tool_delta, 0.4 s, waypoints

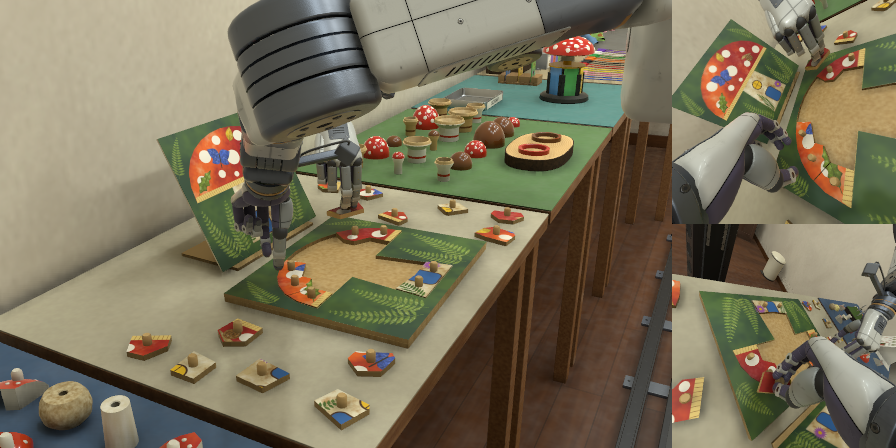R 10 411 1108, -1 100 0, 15 0 -99, 4, tips 15 35 124, 24 52 125, 6 56 126, -10 41 61, -22 40 55. L -99 417 906, -1 100 -1, 26 -1 -97, 34, tips 15 -23 124, 24 -71 126, 7 -72 126, -10 -41 64, -22 -40 58. Base. Camera 483, -1 38 92, 100 2 0

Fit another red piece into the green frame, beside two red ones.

R460542512499500486496t500505498i500499500m500497498r500500501l500500500 L441587497501502441499t500500500i500500500m500501500r500501501l500501501 B500500500
